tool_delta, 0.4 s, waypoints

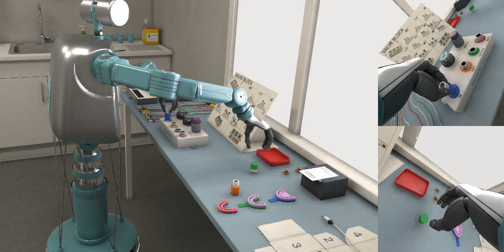R 283 596 1362, 0 100 0, 100 0 6, 44, tips 15 17 124, 24 76 125, 7 77 125. L -82 611 1801, 0 100 0, -100 0 7, 12, tips 15 -31 124, 24 -58 125, 5 -59 125. Base. Camera 716, 1 36 93, 100 -3 0

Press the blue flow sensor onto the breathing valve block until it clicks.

R500500500500500500499t500500500i500500500m500499499 L501500495500500500498t500501500i500500500m500500500 B500500500
